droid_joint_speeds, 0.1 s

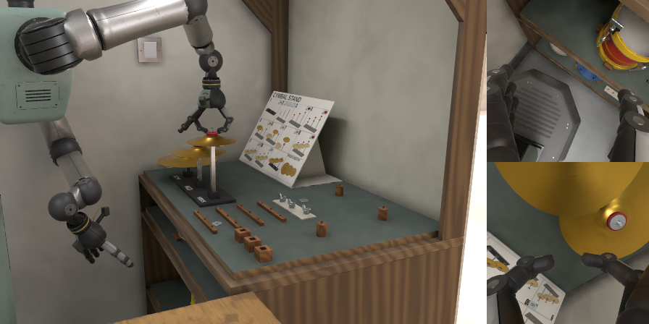R joints 109 6 -118 77 -69 24 25, 589 -27 976, 0 0 -100, -72 70 0, 30, tips 0 -25 129, 23 102 129, 0 23 131, -23 102 129. L joints 16 -4 -95 82 -69 -107 -84, 208 -80 650, 53 15 -83, 37 -93 6, 126, tips 0 76 145, 23 -74 147, 0 -74 147, -23 -74 147. Torso joints 742. Base. Camera -155 -1371 1254, 52 82 -24, 84 -54 -1

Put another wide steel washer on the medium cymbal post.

[0.04, 0.14, -0.32, -0.41, 0.07, 0.26, -0.32, 0.75, 0.000, 0.000, 0.000, 0.000, 0.000, 0.000, 0.000, 0.000, 0.000, 0.000, 0.000, 0.000, -0.03, 0.02, 0.04, 0.04, -0.01, -0.04, -0.03, 0.00, 0.000, 0.000, 0.000, 0.000, 0.000, 0.000, 0.000, 0.000, 0.000, 0.000, 0.000, 0.000, -0.009, 0.000, 0.000, 0.00]
